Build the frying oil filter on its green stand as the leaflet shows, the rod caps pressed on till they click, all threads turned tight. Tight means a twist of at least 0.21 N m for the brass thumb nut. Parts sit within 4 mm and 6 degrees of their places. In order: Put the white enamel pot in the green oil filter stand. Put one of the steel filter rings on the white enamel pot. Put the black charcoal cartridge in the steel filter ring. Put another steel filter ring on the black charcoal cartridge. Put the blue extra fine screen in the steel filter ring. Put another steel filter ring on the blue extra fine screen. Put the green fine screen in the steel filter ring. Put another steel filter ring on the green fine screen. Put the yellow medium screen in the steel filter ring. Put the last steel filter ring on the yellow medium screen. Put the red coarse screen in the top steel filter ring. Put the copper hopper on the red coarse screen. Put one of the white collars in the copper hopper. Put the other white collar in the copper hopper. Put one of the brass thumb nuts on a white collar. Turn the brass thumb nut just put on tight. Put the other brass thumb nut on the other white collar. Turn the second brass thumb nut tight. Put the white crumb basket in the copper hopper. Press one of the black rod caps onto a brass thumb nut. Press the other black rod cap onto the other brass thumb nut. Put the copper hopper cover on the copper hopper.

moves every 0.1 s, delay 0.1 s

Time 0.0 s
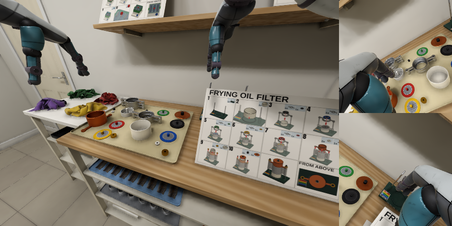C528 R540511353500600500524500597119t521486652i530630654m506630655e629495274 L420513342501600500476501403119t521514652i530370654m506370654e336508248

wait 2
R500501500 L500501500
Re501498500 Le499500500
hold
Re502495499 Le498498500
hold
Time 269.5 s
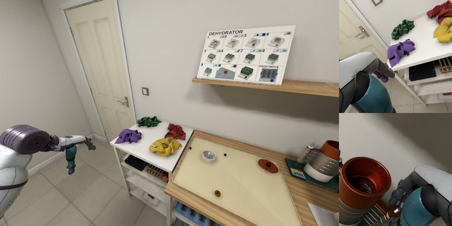C528 R750614352501600503525496597021t521537653i534579655m509578654e664572249 L392617352500600500494500400119t521514652i530370654m506370654e358625235

R500499499500510500500t502519495i498490497m499492497
R500499499500520500500t502516496m500494498
R499499499500525499500
R499499500500527499500i499491497m500493497e505504477
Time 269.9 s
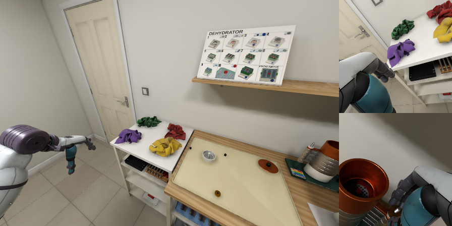C528 R750614352501600503546497589020t520538653i534578655m509578654e666575242 L392617352500600500494500400119t521514652i530370654m506370654e358625235

R499500500500527500500t504518495i499490497m499491496
R500500500501527500500t505520494i498489497m499490496
R499500500500527500500t505515496i498492498m499492497
R499499500500528499500t506517495i498491497m499491496
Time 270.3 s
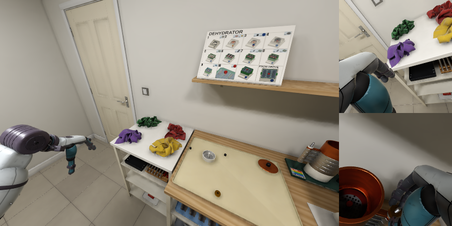C528 R750614352502600503572497570020t519538653i534578655m509578654e667575238 L392617352500600500494500400119t521514652i530370654m506370654e358625235

R500499500500528499500t506519494i498490497m499490496
R500499500500526500500t507522493i498489496m500489495
R500499500499518500500
hold
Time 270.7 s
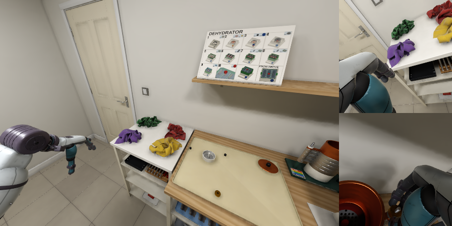C528 R750614352503600502592497538019t519538653i534577654m509578654e665576242 L392617352500600500494500400119t521514652i530370654m506370654e358625235

hold
hold
Rt506518495i498491498m499491497
Rt502507498i499497499m500496499
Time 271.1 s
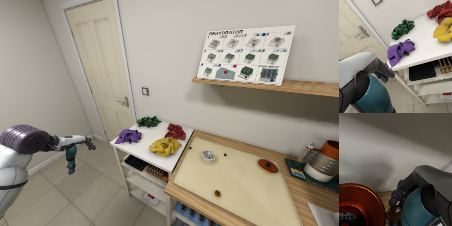C528 R750614352503600501593497537019t519538653i534577654m509578654e665576243 L392617352500600500494500400119t521514652i530370654m506370654e358625235

Rt500499500i500500499m500501500
Ri500501500
hold
Rt501500500i500501500m500501500
Rt500498500i500502500m500503500
Rt500497500i500503500
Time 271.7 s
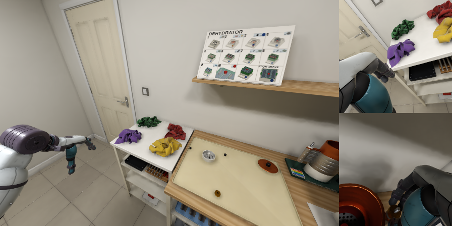C528 R750614352503600501593497537028t518534653i534582655m509582654e665576243 L392617352500600500494500400119t521514652i530370654m506370654e358625235

hold
Rt501499500
R500500500500498500500t502500500
R500500500500484500500t502500500i499500500
R500500499500468500500
R502500497501460500500i500501500m500501500e507493484
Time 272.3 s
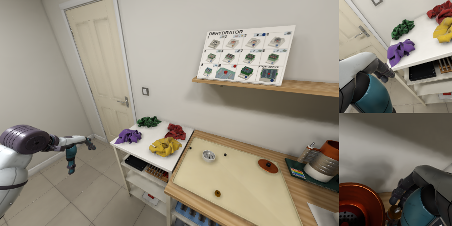C528 R750614352503600501587497549029t520533653i534583655m509583654e666576240 L392617352500600500494500400119t521514652i530370654m506370654e359625235

R503499498501461501500t501500500
R502499499501463501500
R501500501501464501500
R501500501501466501500i500498500m500498500
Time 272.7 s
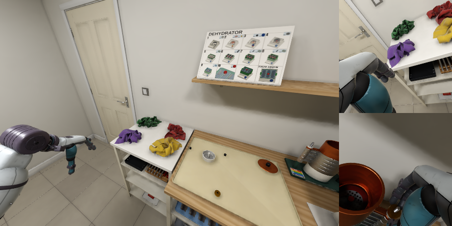C528 R750614352502600502555497583030t521533653i534583655m509583654e666574240 L392617352500600501494501400119t521514652i530370654m506370654e358625236

R500499501501477501500t500504500i500495500m500495500
hold
R500500499500498500500i500495500m500495500
Rt500499500i499499500m500498500
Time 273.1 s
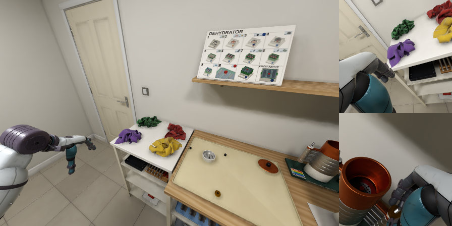C528 R750614352501600504525496597024t521536653i534580655m509579655e664571248 L392617352500600500494500400119t521514652i530370654m506370654e358625235

Rt501507498i499495498m499496498
Rt502517495i498491497m499492496
Rt503525492i498487496m499489495
R500499499500501500500
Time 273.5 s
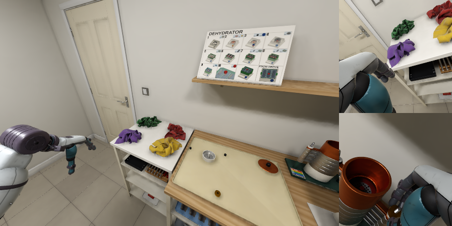C528 R750614352501600504525496597021t521537652i534578654m509578654e664571249 L392617352500600500494500400119t521514652i530370654m506370654e358625235

R500499499500510500500t503523493m499489496
R500499500500520500500i498487496
R499499499500526500500e507505473
R500499499500527499500
